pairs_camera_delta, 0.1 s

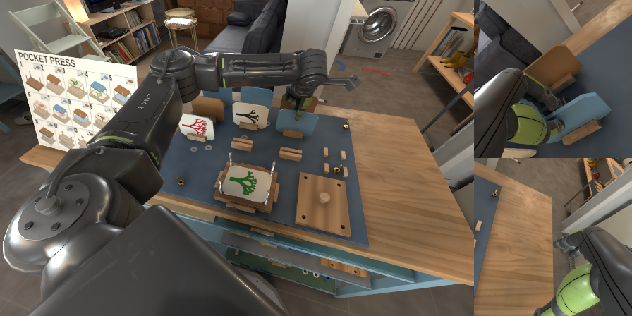R 391 -13 252, 0 64 77, 61 -61 51, 96, tips 15 -12 123, 21 106 124, 4 106 125, -13 107 122, -28 104 102. L 205 -145 620, 0 64 77, -27 74 -62, 0, tips 15 -39 125, 25 -54 126, 6 -55 125, -10 -41 62, -21 -39 56. Base. Head 38 50. Camera 482, 0 -64 -77

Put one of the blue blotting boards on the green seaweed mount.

R: position x=+0 y=+0 z=+0 | L: position x=+0 y=-20 z=-22 rotation rx=+0.1 ry=+0.1 rz=+0.0 grip=+1 thumb thumb_x=+2 thumb_y=-17 thumb_z=-6 index index_x=-3 index_y=+10 index_z=-3 middle middle_x=+0 middle_y=+6 middle_z=-3 ring ring_x=+0 ring_y=+0 ring_z=-3 little little_x=+1 little_y=-1 little_z=-1 | base forward=+0 left=+0 turn_left=+0.0
